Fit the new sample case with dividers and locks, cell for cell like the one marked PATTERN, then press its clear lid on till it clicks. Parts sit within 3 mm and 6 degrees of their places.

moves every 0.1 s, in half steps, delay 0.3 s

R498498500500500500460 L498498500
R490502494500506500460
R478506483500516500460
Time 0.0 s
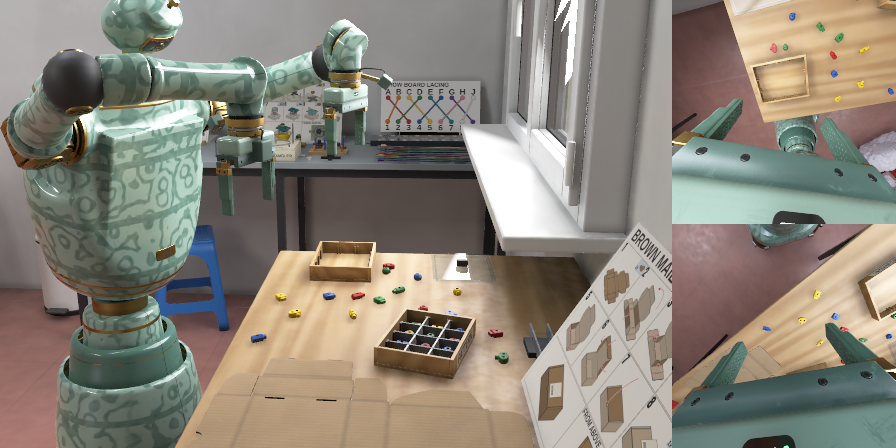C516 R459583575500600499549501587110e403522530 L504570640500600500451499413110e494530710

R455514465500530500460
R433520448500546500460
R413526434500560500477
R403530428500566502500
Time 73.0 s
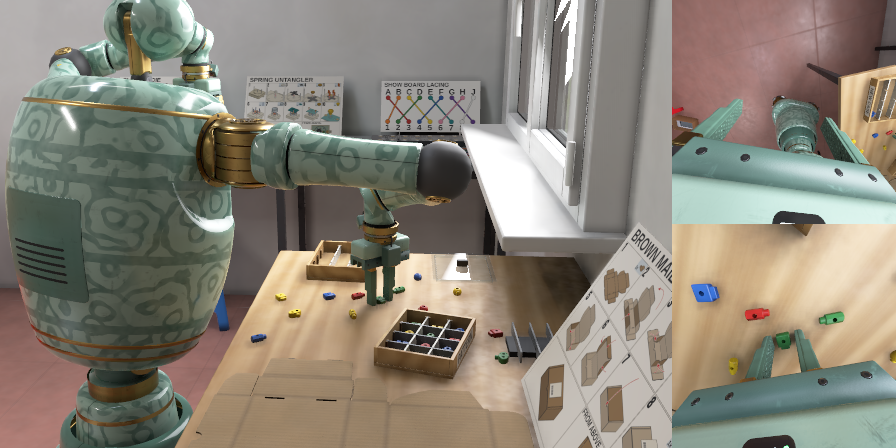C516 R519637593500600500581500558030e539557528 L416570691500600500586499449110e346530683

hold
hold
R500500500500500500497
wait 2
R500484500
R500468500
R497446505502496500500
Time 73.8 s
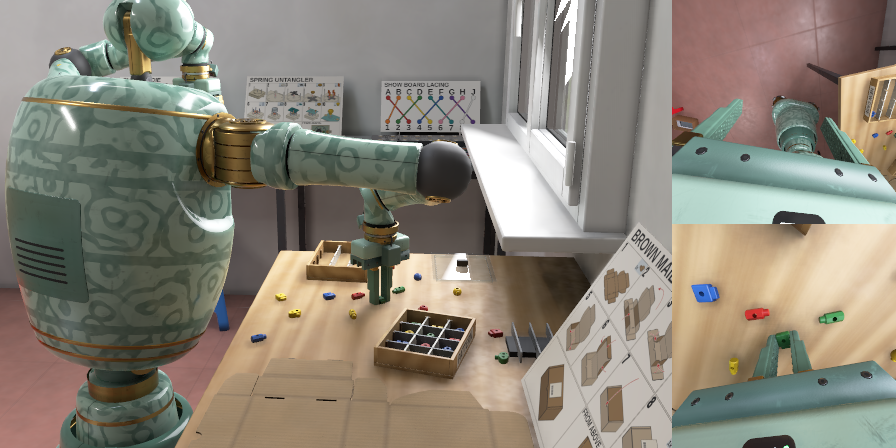C516 R519637593500600500582500557018e539557527 L416570691500600500586499449110e346530683

R493436516500488500500e503478503
R485452551500468500500e514476552
R474478584500446500500
R470496601500434500500
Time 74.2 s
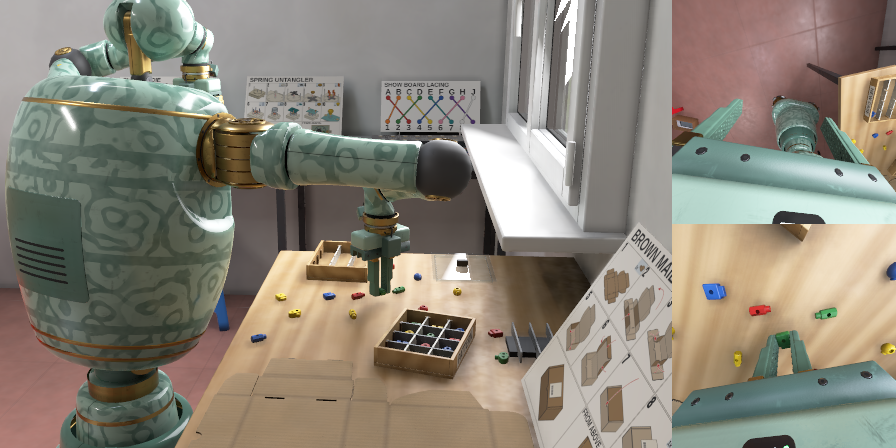C516 R519631593500600500581500558017e539556526 L416570691500600500586499449110e346530683

R468500604500432500500
R468500595500438500500
R474502582502446500500
R481504560502460502500
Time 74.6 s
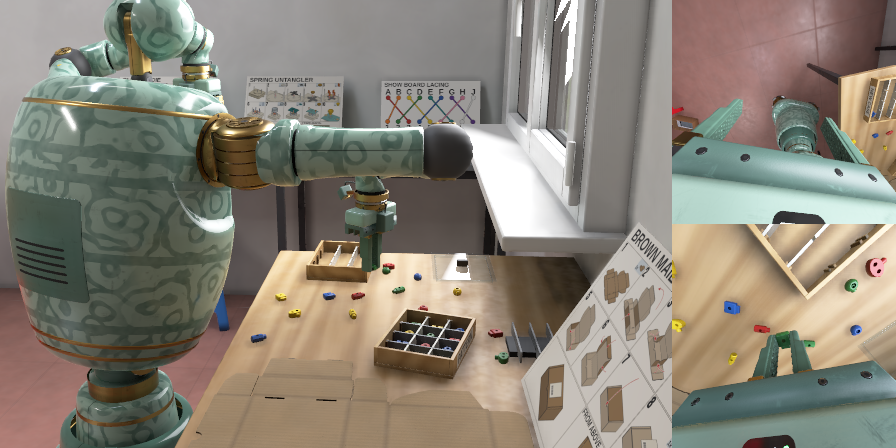C516 R514624608500600500557500582017e542552543 L416570691500600500586499449110e346530683

R488506538502474502500
R496504517502488500500
hold
hold
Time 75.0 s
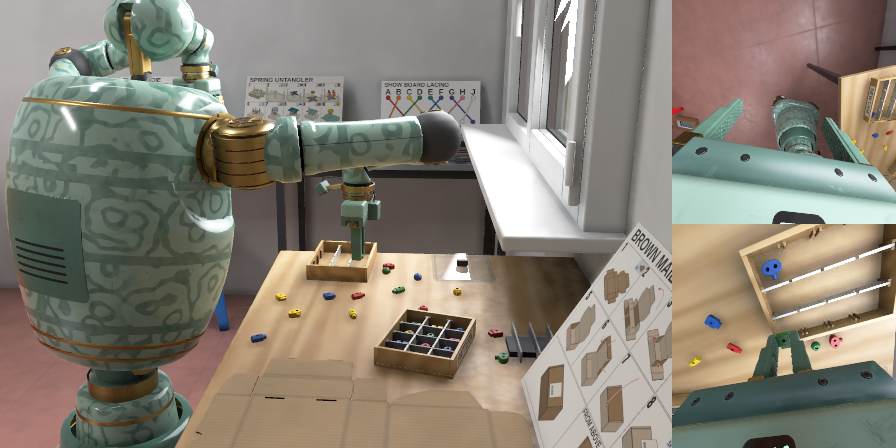C516 R508625626500600500521500598017e540550563 L416570691500600500586499449110e346530683

hold
hold
R500506498
R501514496
R502530498
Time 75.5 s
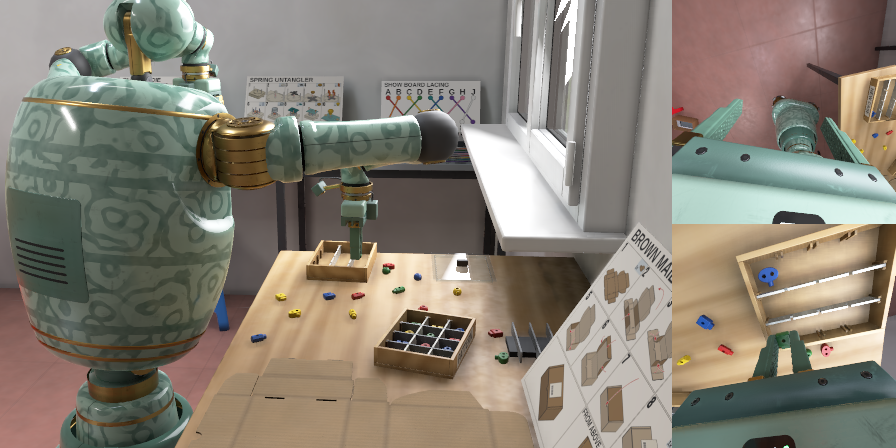C516 R508626628500600500516500599017e540550565 L416570691500600500586499449110e346530683

R502544498
R500540498
R500526498
hold
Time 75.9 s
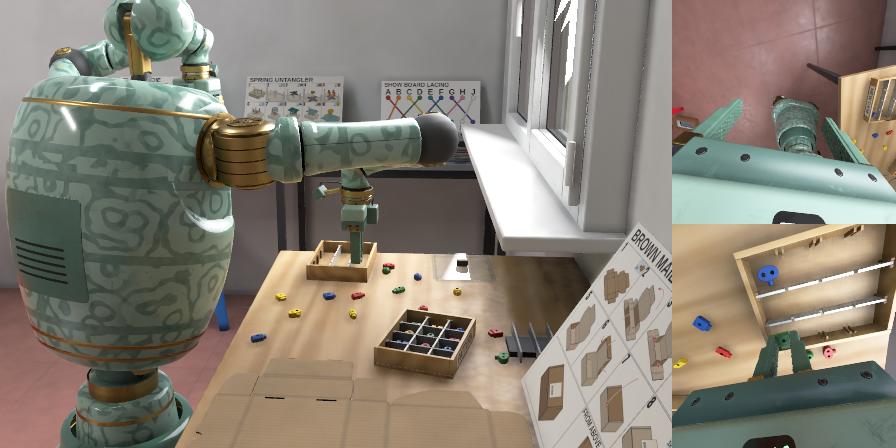C516 R508629628500600501516499599017e540552565 L416570691500600500586499449110e346530683

R500504498
hold
hold
R500498500500500500503
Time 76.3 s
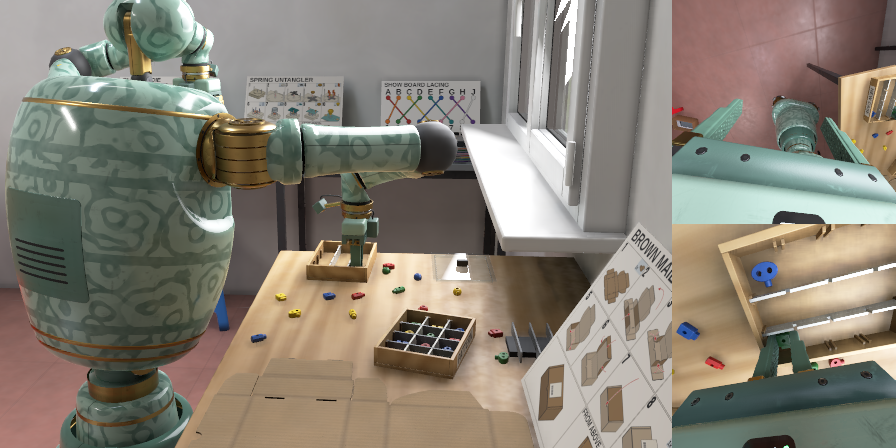C516 R508635627500600500516500599017e540555566 L416570691500600500586499449110e346530683

hold
hold
hold
hold
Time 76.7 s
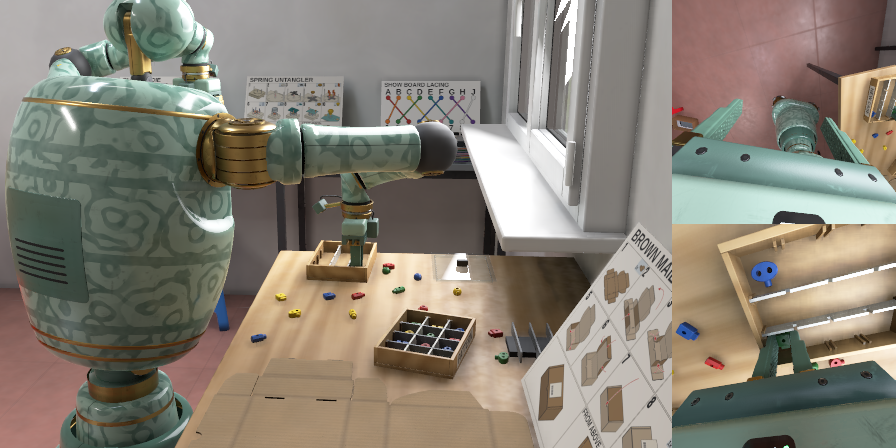C516 R508635627500600500516499599021e540556566 L416570691500600500586499449110e346530683

hold
R500482498
R500462498
R503440493500498500500
R512432479500496500500
R535454445500490500500
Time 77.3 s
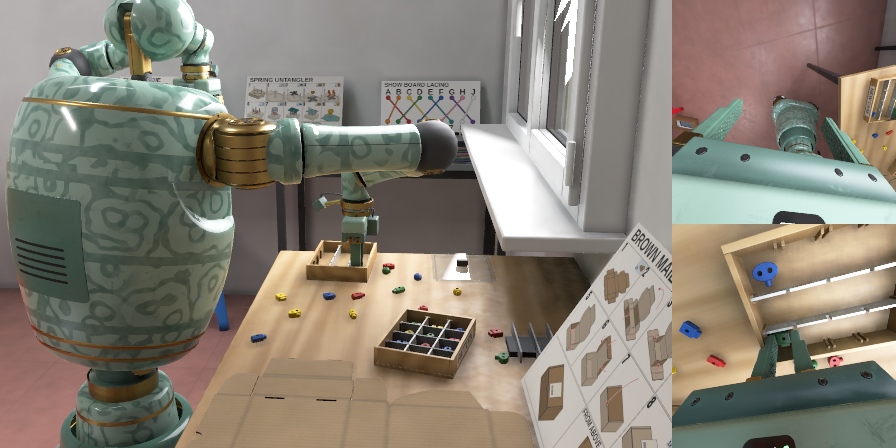C516 R508633627500600501516499599021e540555566 L416570691500600500586499449110e346530683

R556486411500482500509
R564506395498480500500
R568510392498478500500
R568510392498478500500
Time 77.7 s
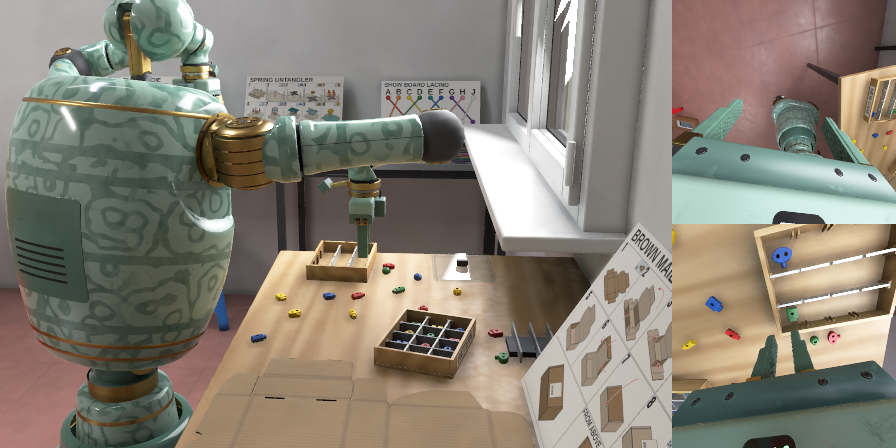C516 R513622620500600501510499599021e541549557 L416570691501600499586499449110e346530683

R566510395500480500500
R561510400500482500500
R556510411498482498500
R542506433498486498500
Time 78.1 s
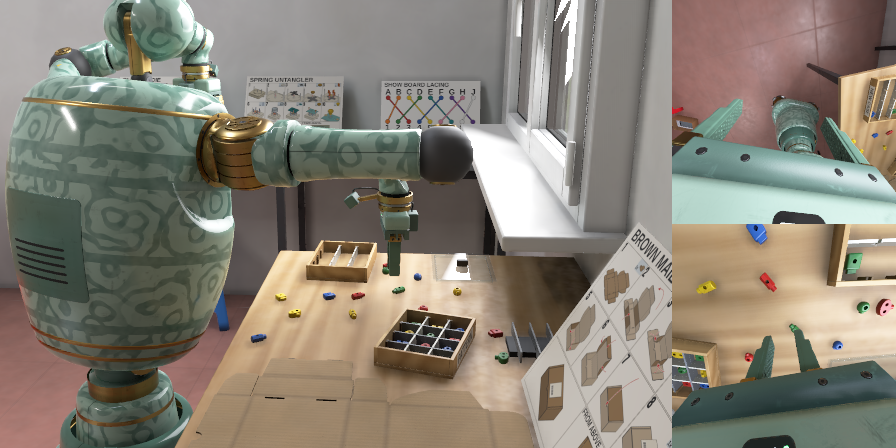C516 R528624598500600501495499600030e540551531 L416570691501600499586499449110e346530683

R529504456498492498500
R515502476
hold
hold
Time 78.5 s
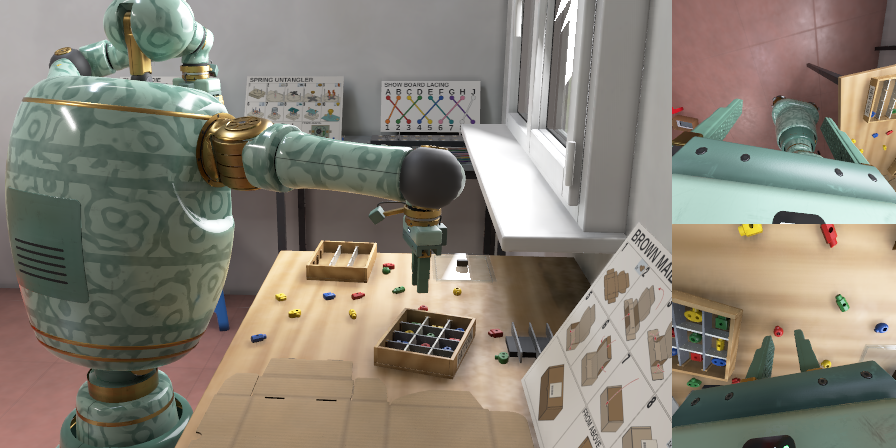C516 R539626581500600501483499599030e533556511 L416570691501600500586499449110e346530683

hold
hold
R500510500
R500524500500502500500
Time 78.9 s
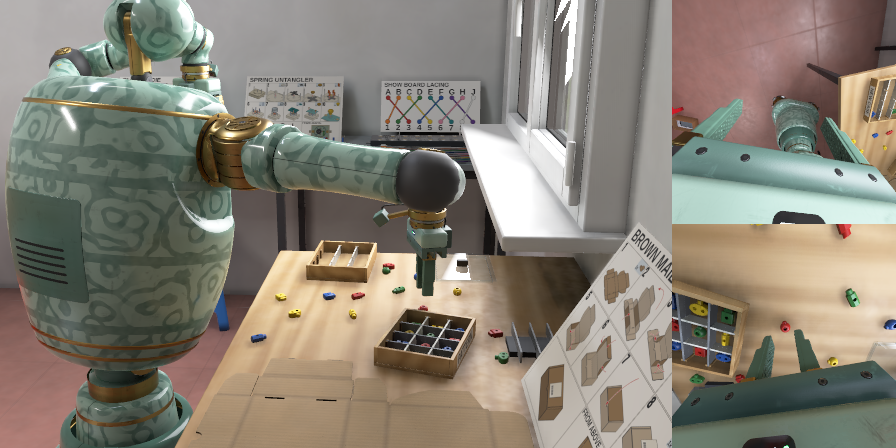C516 R540626580500600500483500599030e532556509 L416570691500600500586499449110e346530683

R500536500500504500500
R500542500500504500500
R500536500
R500526500500502500500
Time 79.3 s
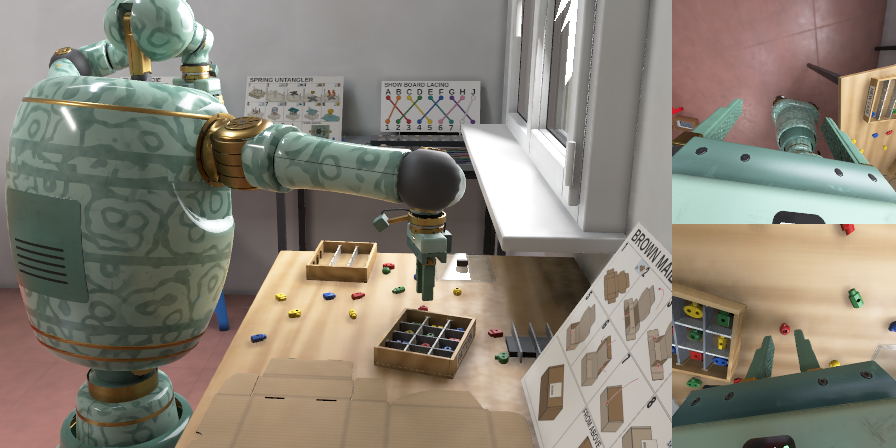C516 R540630580500600500484500599030e532556509 L416570691500600500586499449110e346530683

R500512500
hold
hold
R500500498502500500485
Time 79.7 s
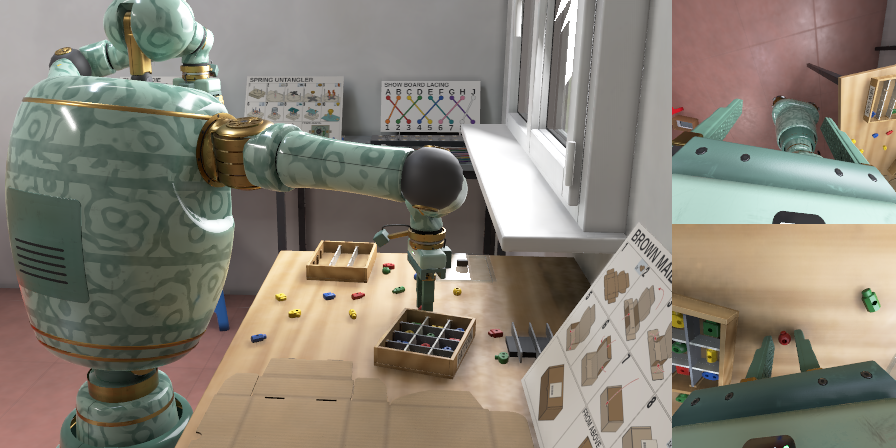C516 R540637580500600499486501599030e534556512 L416570691500600500586499449110e346530683

hold
R500498498500500500500
R500498500
hold
R500500500500500500497
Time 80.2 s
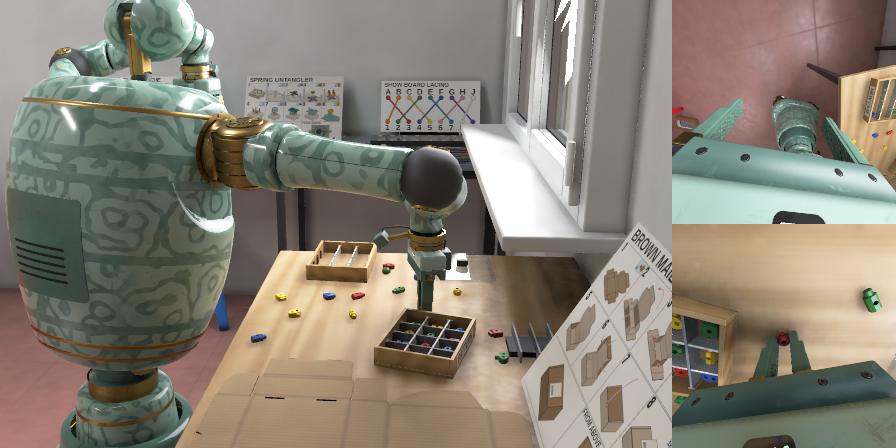C516 R540637580500600500486500599016e533556512 L416570691500600500586499449110e346530683

hold
hold
R498480500
R498460502500502500500
R496442509500512500500
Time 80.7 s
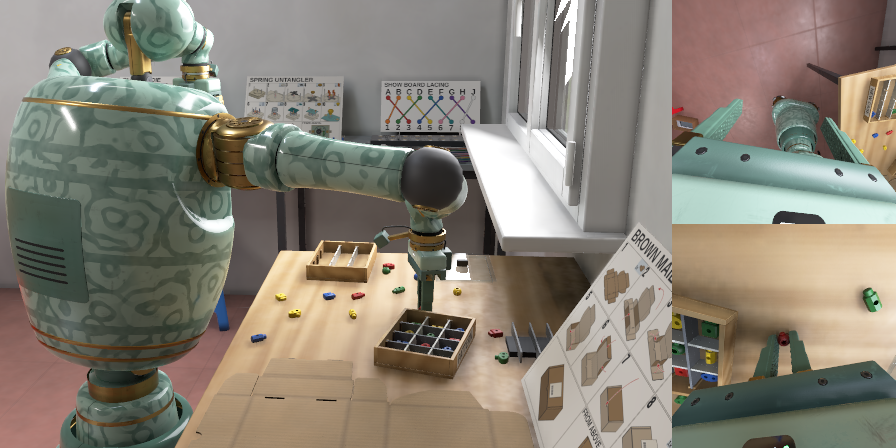C516 R540637580500600500486500599016e534556512 L416570691500600500586499449110e346530683

R492436520500528500500
R487456540500550500500
R482484555498568500500
R479500562498578500500
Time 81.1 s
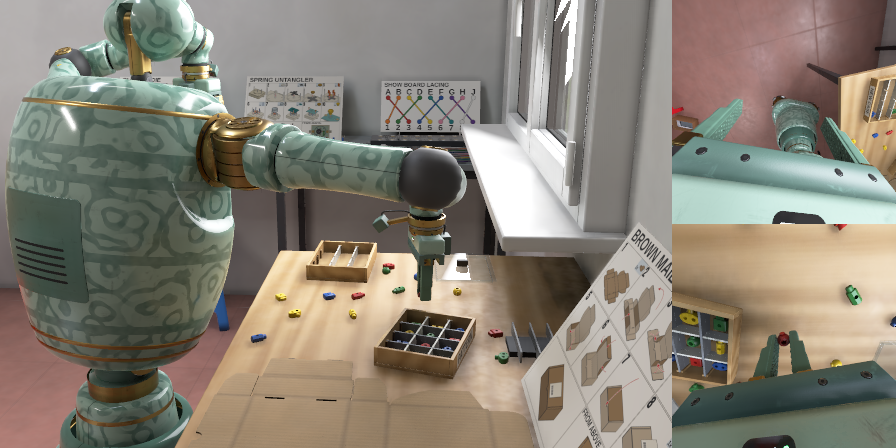C516 R540628581500600500492500600016e533556511 L416570691500600500586499449110e346530683

R477500563500580500500e525484566
R477500561502582500500
R479498562502582498500
R479500560500580500500
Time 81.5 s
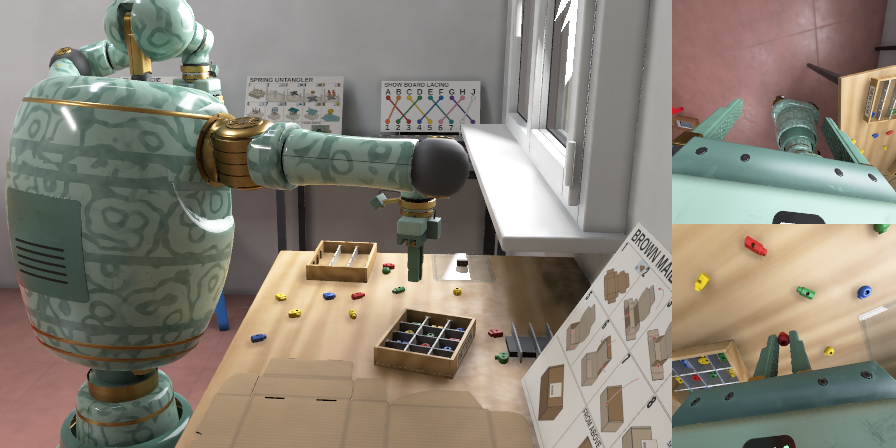C516 R536624593500600499541501591016e537554520 L416570691500600500586499449110e346530683

R479500562500580500500
R479500562500580500500
R477500563500582500500
R477500561502582500500
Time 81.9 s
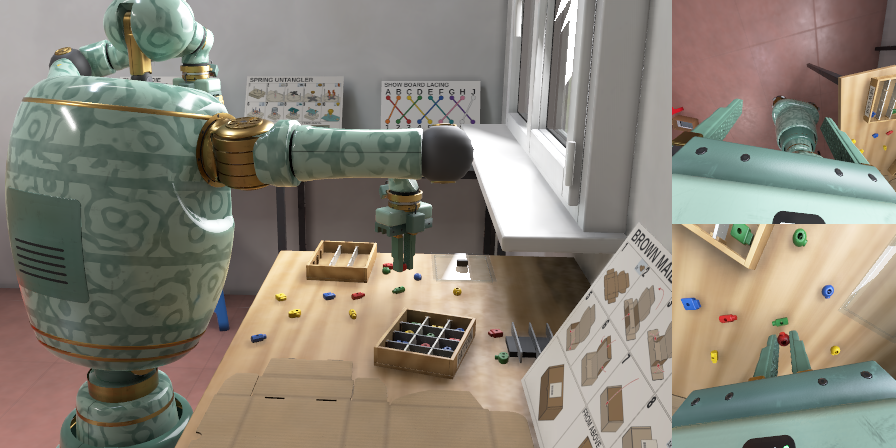C516 R531624606500600499585500553016e541552534 L416570691500600500586499449110e346530683

R477500561502580500500
R479500560500580500500
R479500562500580498500
R479500562500580498500e490506564
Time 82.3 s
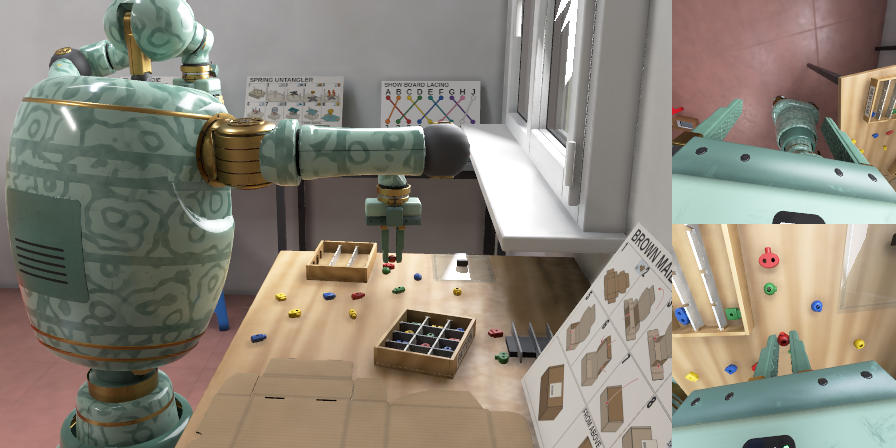C516 R526625619500600500600500496016e542553548 L416570691500600500586499449110e346530683

R479500562502580498500
R479500562502580500500
R479500560502580500500
R479500560500580500500
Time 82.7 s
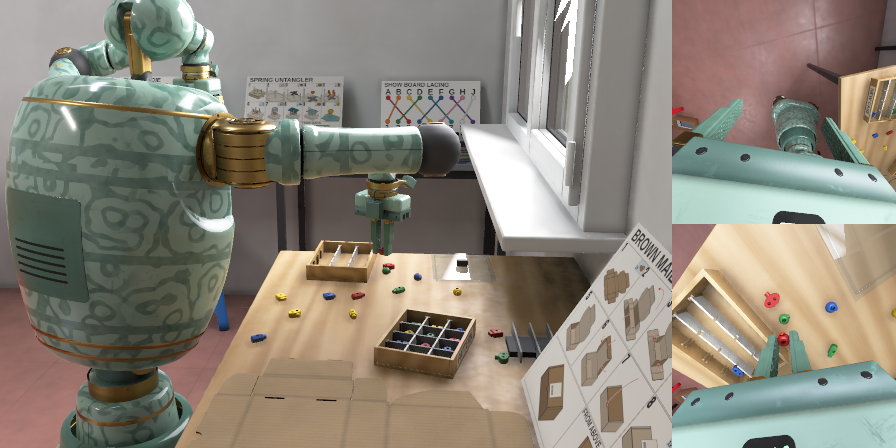C516 R521625633500600499581500441016e540555562 L416570691500600500586499449110e346530683

R477500561500578500500
R478500558500576498500
R483500551502568498500
R488504538502550500500
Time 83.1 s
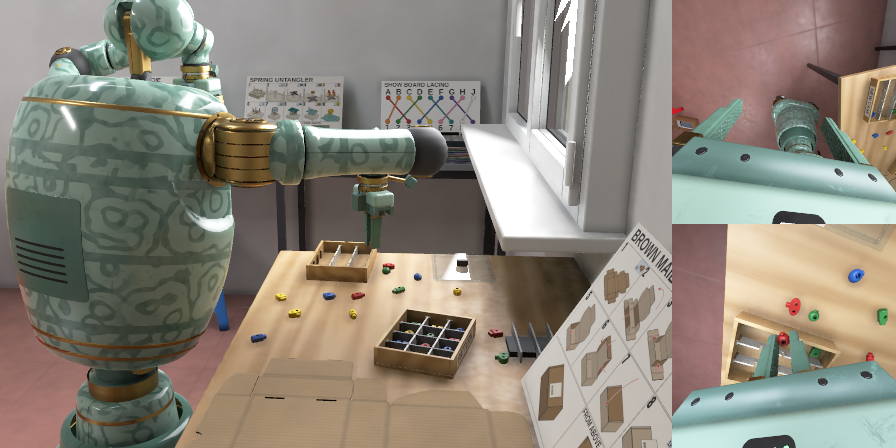C516 R516625646499600499534500406016e537559575 L416570691500600500586499449110e346530683

R491510523502530500500
R496506509500514500500
R498502502
hold
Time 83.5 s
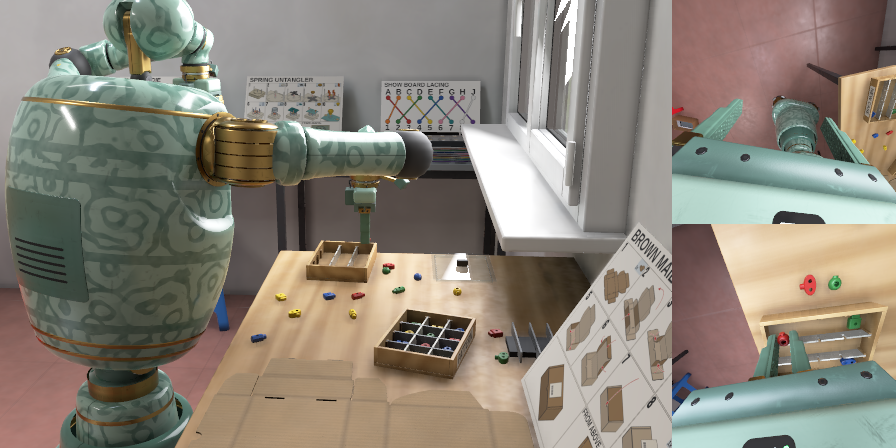C516 R513626655500600500492500400016e532562585 L416570691500600500586499449110e346530683

R500500498502500500500
hold
hold
hold
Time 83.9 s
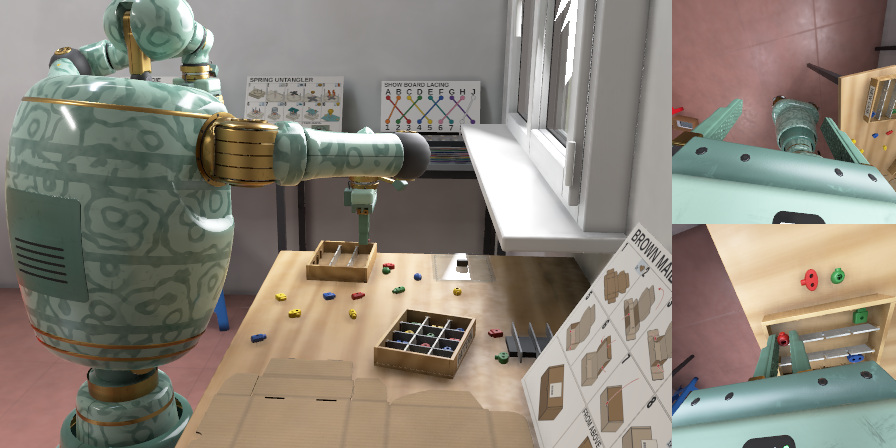C516 R512627656500600500488500401016e531563586 L416570691500600500586499449110e346530683

R498506498
R495514497500498500500
R497526497
R500534498
R500532500
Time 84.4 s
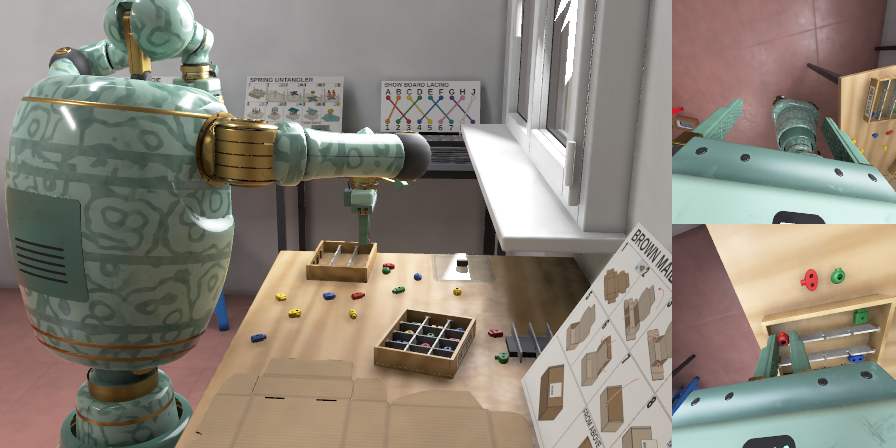C516 R512627656500600500488500401016e531563586 L416570691500600500586499449110e346530683

R500524500
R500512498
hold
hold
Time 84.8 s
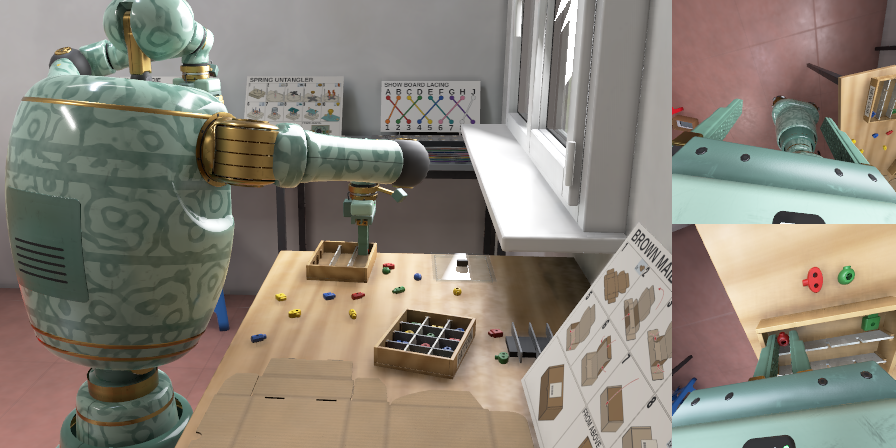C516 R512634656499600500489500401016e530567586 L416570691500600500586499449110e346530683

R500498500500500500504
hold
hold
R498500498
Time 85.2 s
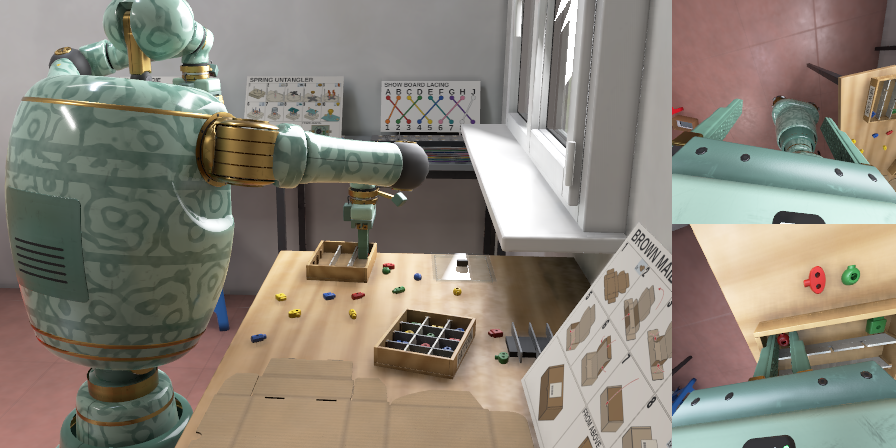C516 R512635656500600500489500401016e530567586 L416570691500600500586499449110e346530683

hold
hold
hold
hold
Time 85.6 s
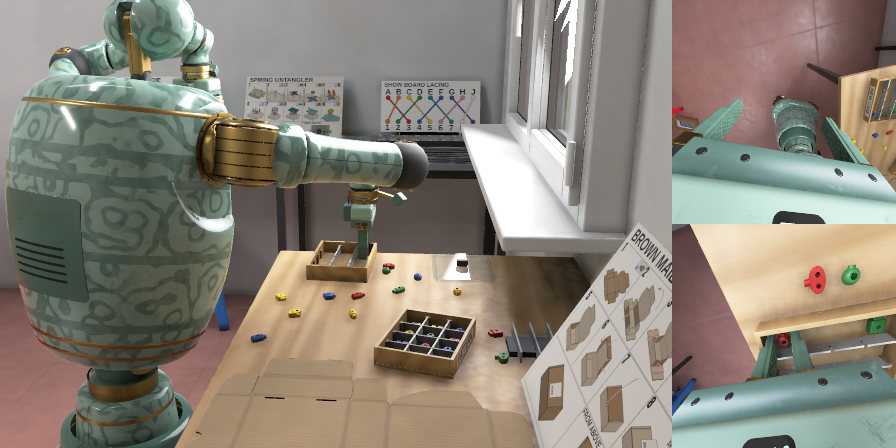C516 R512635656500600500489500401020e530567586 L416570691500600500586499449110e346530683

hold
R500498500500500500494
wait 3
R500498498500500500497
R500496498
